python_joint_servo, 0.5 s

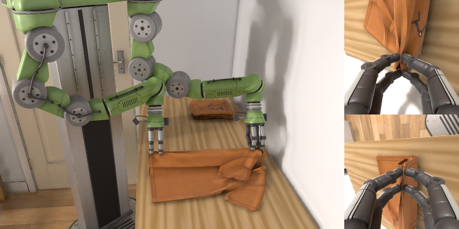R joints -75 -26 66 62 95 144 46, 271 87 889, 37 -29 -88, -71 52 -47, 1, tips 18 -4 146, 18 12 146, -18 8 146, -18 -8 147. L joints 40 -8 60 47 64 -112 -37, 513 413 890, 38 -27 -88, -71 52 -47, 0, tips 18 6 147, 18 -10 147, -18 -6 147, -18 8 147. Torso joints 753. Base. Camera 1032 -485 1554, -67 58 -46, 65 76 0
right.servo_j([-1.306, -0.460, 1.161, 1.081, 1.658, 2.516, 0.805])
right.gripper.move(0.001)
right.move_thumb(0.018, -0.004, 0.146)
right.move_index(0.018, 0.012, 0.146)
right.move_middle(-0.018, 0.008, 0.146)
right.move_ring(-0.018, -0.008, 0.147)
left.servo_j([0.699, -0.135, 1.050, 0.823, 1.109, -1.956, -0.646])
left.gripper.move(0.000)
left.move_thumb(0.018, 0.006, 0.147)
left.move_index(0.018, -0.010, 0.147)
left.move_middle(-0.018, -0.006, 0.147)
left.move_ring(-0.018, 0.008, 0.147)
torso.move(0.753)
base.move(0.000, 0.000, 0.000)

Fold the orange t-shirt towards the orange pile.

right.servo_j([-1.315, -0.438, 1.121, 1.090, 1.683, 2.503, 0.832])
right.gripper.move(0.000)
right.move_thumb(0.018, 0.023, 0.128)
right.move_index(0.018, -0.028, 0.120)
right.move_middle(-0.018, -0.031, 0.118)
right.move_ring(-0.018, 0.031, 0.119)
left.servo_j([0.705, -0.134, 1.039, 0.820, 1.093, -1.950, -0.662])
left.move_thumb(0.018, -0.024, 0.128)
left.move_index(0.018, 0.031, 0.118)
left.move_middle(-0.018, 0.035, 0.116)
left.move_ring(-0.018, -0.032, 0.118)
